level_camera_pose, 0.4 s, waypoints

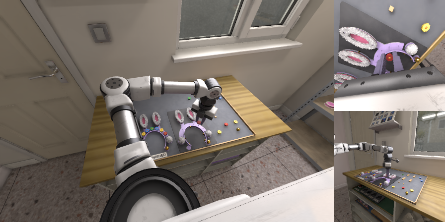R 180 529 386, -1 100 -1, 80 0 -59, 19. Base. Camera 598, 0 75 66, 100 0 0
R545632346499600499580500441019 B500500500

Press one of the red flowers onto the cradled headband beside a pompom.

R552635343500600499574500433000
